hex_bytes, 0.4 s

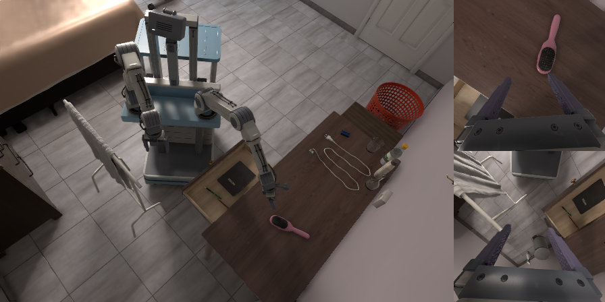R -198 1157 661, 0 100 0, 100 0 -1, 80. L 405 1372 515, 38 92 -10, -10 -7 -99, 80. Camera 1619, 10 86 50, 99 -11 0

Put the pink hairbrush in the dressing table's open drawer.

8008008008008008000008BD9A6A1974987BAEF000
